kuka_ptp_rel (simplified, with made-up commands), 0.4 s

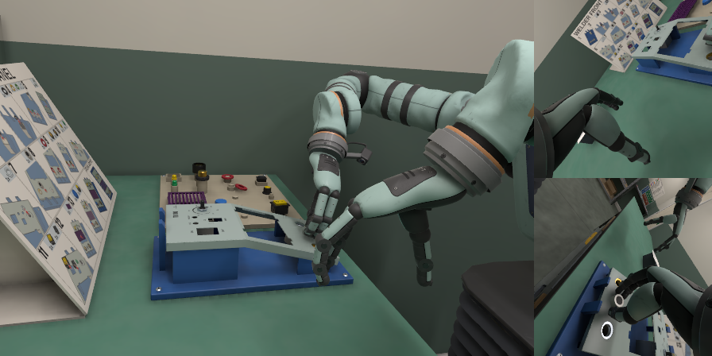R joints 94 79 -70 128 100 -48 0, 498 -107 44, 28 3 -96, 14 99 7, 23, tips 12 21 104, 20 57 105, 6 57 105. L joints 120 76 -83 132 97 -87 105, 503 132 104, 0 0 -100, -99 15 0, 81, tips 13 10 103, 17 -88 105, 3 -88 105. Torso joints 103. Base. Camera 661 447 294, -15 -94 -29, -99 13 7

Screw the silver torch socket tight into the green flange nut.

R: PTP_REL {A1 -0.03, A2 0.02, A3 0.02, A4 -0.01, A5 0.03, A6 0.02, A7 -0.06}
R: GRIP(14.8)
R: SET_thumb({thumb_x 0.0, thumb_y 4.4, thumb_z 0.0})
R: SET_index({index_x 0.2, index_y -0.4, index_z 0.3})
R: SET_middle({middle_x -1.0, middle_y 2.6, middle_z 0.5})
